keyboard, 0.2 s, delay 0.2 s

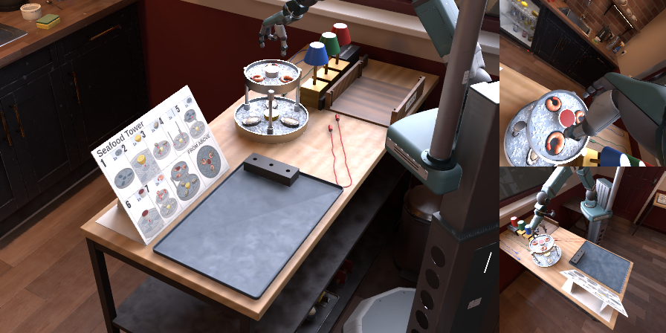R 69 861 1811, -3 100 -2, -74 -1 68, 51, tips 15 1 124, 15 92 125, 7 43 74. Base. Camera 2016, 0 60 80, 100 1 0

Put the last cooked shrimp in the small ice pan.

> d3 r1 w1
